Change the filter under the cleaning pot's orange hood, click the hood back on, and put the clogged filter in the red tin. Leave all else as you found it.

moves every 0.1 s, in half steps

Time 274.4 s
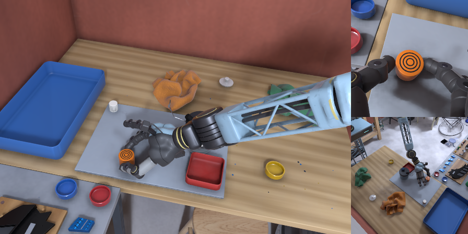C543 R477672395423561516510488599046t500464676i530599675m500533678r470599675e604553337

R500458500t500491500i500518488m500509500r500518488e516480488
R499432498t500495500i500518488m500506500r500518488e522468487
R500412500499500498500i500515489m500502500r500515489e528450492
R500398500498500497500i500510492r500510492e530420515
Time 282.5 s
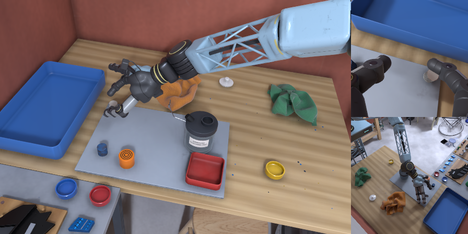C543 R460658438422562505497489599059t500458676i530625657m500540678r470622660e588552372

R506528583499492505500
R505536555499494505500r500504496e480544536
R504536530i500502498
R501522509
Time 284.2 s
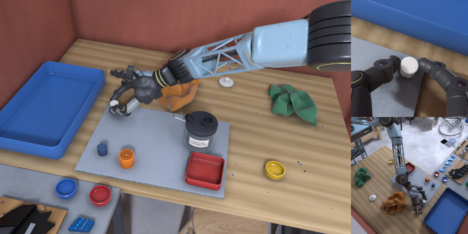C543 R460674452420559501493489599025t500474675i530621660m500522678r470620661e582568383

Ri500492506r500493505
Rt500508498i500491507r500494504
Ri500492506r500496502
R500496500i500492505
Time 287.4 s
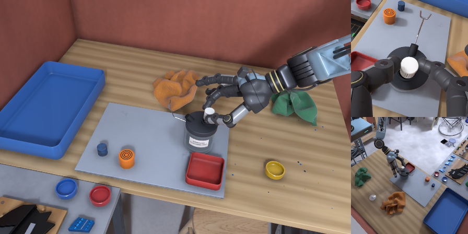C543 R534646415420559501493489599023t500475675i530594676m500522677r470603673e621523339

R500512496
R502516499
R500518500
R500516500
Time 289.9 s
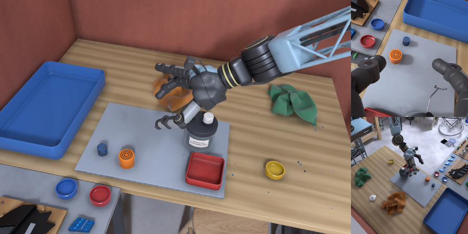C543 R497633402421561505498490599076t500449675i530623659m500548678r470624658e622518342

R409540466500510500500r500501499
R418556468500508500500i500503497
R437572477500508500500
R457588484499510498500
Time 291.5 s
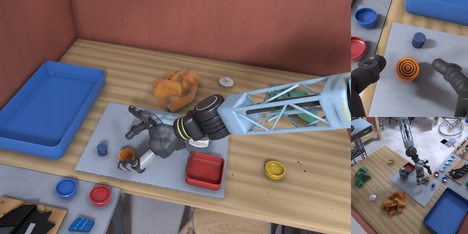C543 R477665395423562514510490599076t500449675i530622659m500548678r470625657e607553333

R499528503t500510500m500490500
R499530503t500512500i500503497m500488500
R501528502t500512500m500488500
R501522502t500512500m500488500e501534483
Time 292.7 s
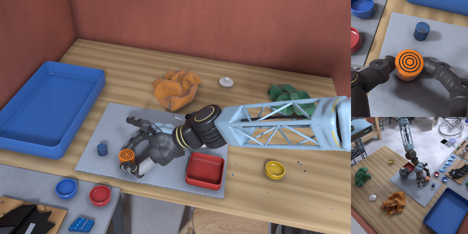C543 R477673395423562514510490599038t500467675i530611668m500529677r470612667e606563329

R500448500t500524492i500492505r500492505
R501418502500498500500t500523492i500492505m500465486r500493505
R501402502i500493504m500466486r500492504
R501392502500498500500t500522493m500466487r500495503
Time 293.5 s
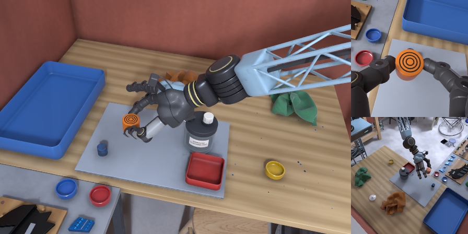C543 R483638397422561512507490599038t500468675i530599675m500529677r470600674e617529337

R591458534
R597474537500498500500
R599484536500496500500i500499500r500497501
R602492537r500498501
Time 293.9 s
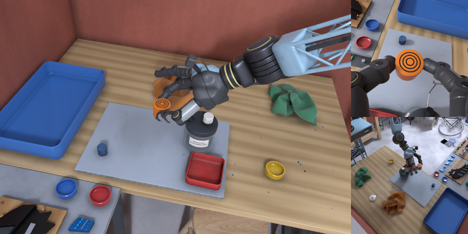C543 R504631404421561510505490599038t500468675i530598675m500529677r470596676e627520334

R603500538499498498500i500499500
R602508537499498498500i500498501
R597516537500496500500
R581526530
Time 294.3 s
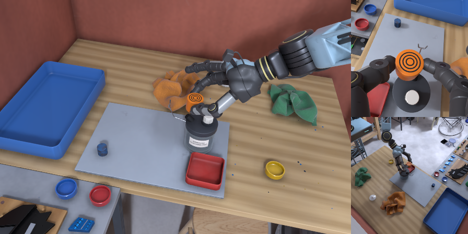C543 R525632412421561508502490600038t500468675i530596676m500529677r470595676e632517333

R561532524
R537536515
R520532509
R508518505
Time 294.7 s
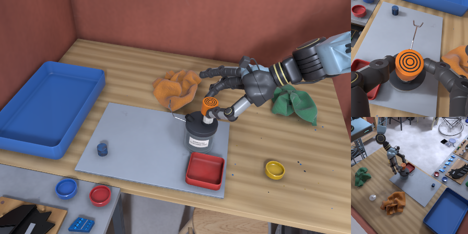C543 R535639415421561507502490600038t500468675i530595676m500529677r470595676e629522330

hold
hold
hold
R500508500
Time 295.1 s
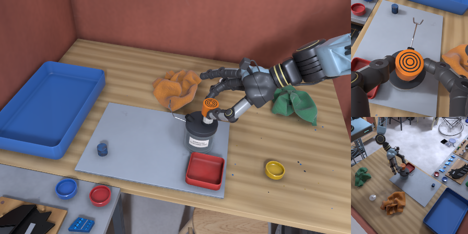C543 R535639415421561507502490600038t500468675i530595676m500529677r470595676e628522330

R502516499
R502524499
R500530500
R500530500
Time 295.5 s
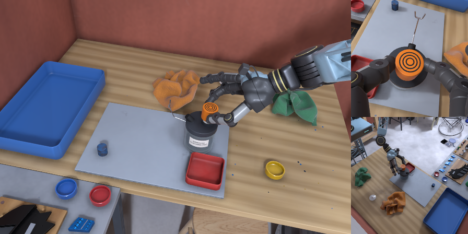C543 R535644415421561507502490600038t500468675i530595676m500529677r470595676e626527329

R500526500
R503522501
R502522499
R500520500
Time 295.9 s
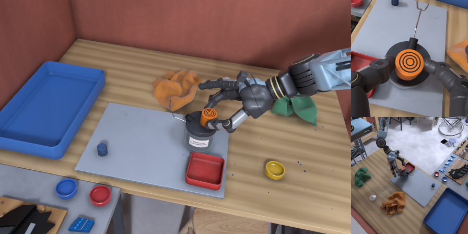C543 R535649415421561508502490600038t500468675i530595676m500529677r470595676e623532328

R502518499
R500518500
hold
hold
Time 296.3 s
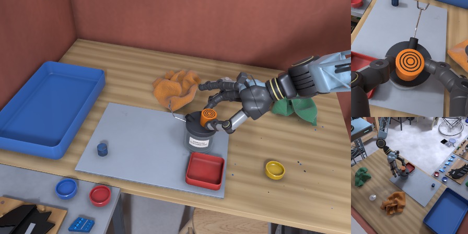C543 R535649415421560507502491600038t500468675i530595676m500529677r470595676e622533327

R500508500
R500500500
R500498500
R502496499
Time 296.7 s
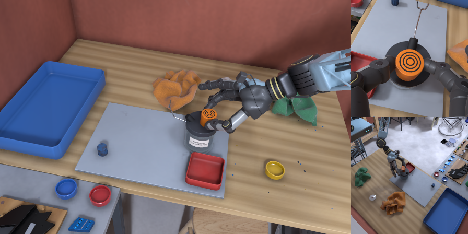C543 R535649415421561508502490600038t500468675i530595676m500529677r470595676e623532328

R502496499
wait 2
Rt500511497m500482495
R501500502t500501500m500499500
Rt500499500m500501500
hold
R500500500t500499500
R500498500m500500499
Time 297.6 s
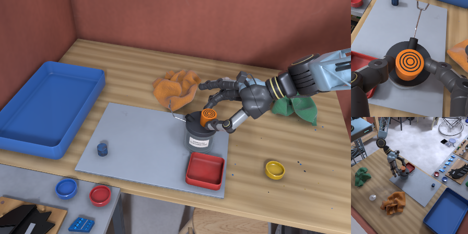C543 R535649415421561508502490600043t500466676i530595676m500532678r470595676e623532328

R500484500t500495500i500502499m500504500r500502499
R497466499t500491500i500515492m500509500r500515492
R484446496i500517490m500510500r500517491
R462434495501502497500t500495500i500516490m500506500r500520488
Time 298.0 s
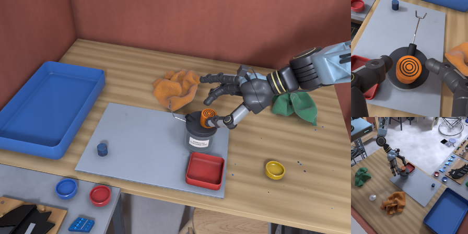C543 R534642414421561507502490600056t500459676i530606671m500539678r470606671e626525329

R431444490500504496500i500514490m500502500r500516489
R405460485500506496500i500513490r500512490
R391482482500508496500i500510492r500508493
R390494480500508496500
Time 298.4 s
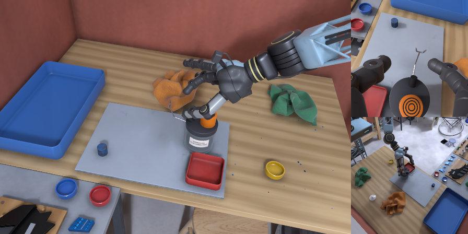C543 R518634412423563510505491599060t500458676i530620661m500541678r470621661e627517336

R389506483500506496500r500505496
R388516481500506496500
R391526482498506497500i500501499
R393532481498506497500
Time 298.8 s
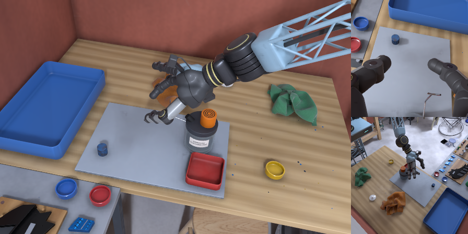C543 R491636408426566514510491599060t500458676i530624658m500541678r470624657e618521345

R395540481498506497500
R402546484500506496500
R422544486501506497500
R441540491499504498500
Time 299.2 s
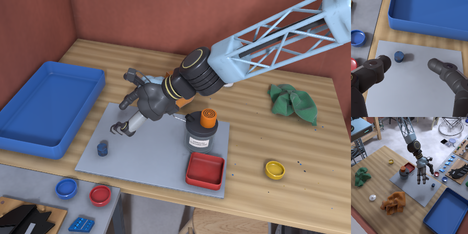C543 R470645405429568518515490598060t500458676i530625657m500541678r470625657e605527359

R454540490497502499500
R454548493496504498500
R455566492498504497500
R461572498499504498500
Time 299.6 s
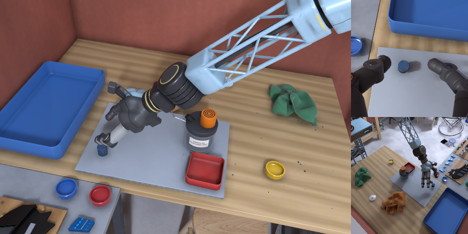C543 R460655404431570519518491598060t500458676i530625657m500541678r470625657e596533375

R481566495499502498500
R496544493
R503520501
hold
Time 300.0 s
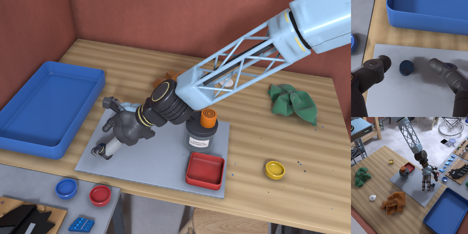C543 R458665403432570520519491598060t500458676i530625657m500541678r470625657e592542373

hold
hold
hold
R500512500t500501500
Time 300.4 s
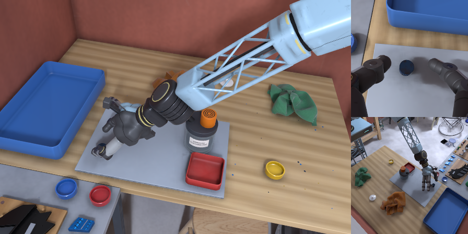C543 R458665403432570519519491598060t500458676i530625657m500541678r470625657e592542373

R498522501t500504500m500496500
R498528501t500508500m500492500
R500528500t500510500m500489500
R500526500t500512500m500489500
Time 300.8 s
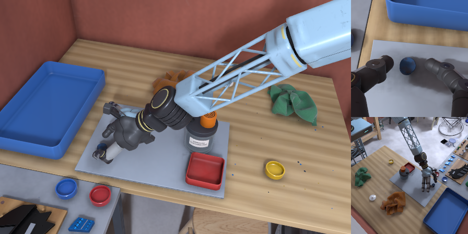C543 R458671403432571519519491598048t500463676i530625657m500534678r470625657e591548368

R500520500t500512500m500489500
R500512500t500511500m500489500
R501506502t500501500m500498500r500499500
Rt500504499i500496503m500493498r500497502
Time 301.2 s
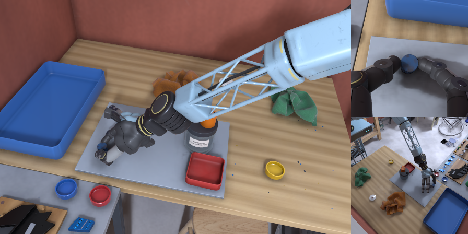C543 R458674403432570519519491598027t500474676i530625657m500524678r470624657e591551365

Rt500506498i500493506m500489496r500493506
Rt500508498i500493506m500487496r500492506
R500500500t500509498i500492506r500492506
R500496500i500492506r500492506
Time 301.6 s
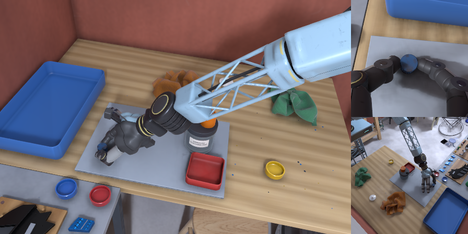C543 R458674403432570519519491598024t500475676i530617663m500522677r470616664e591552365

R500476500500502500500i500492506r500492505
R500450500500504500500t500508497i500492505r500492505
R498430501500510500500i500492505r500492505
R500424500500516500500i500492505r500492505e511430587
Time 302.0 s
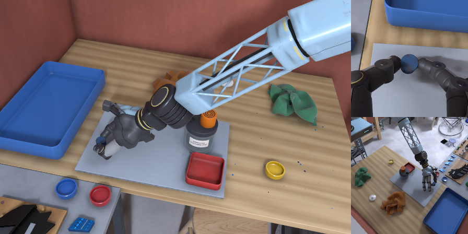C543 R458665403432570522523491597024t500475676i530607670m500522677r470607669e592542375

R500416500499520498500i500492505r500492504e513442564
R501406495499524498500i500492504r500492504e518448545
R505398497499528498500r500492504e521452527
R519400496501528497500
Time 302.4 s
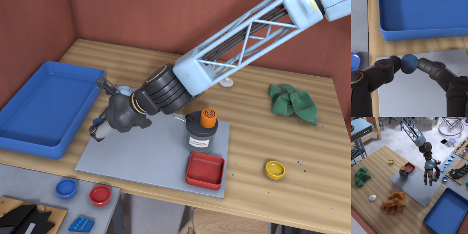C543 R458645403437570534539491592024t500475675i530598675m500522677r470598675e596530384

R540414490502528499500i500497501
R569438482502528499500
R591464480502528499500
R601486478502530499500e546456449
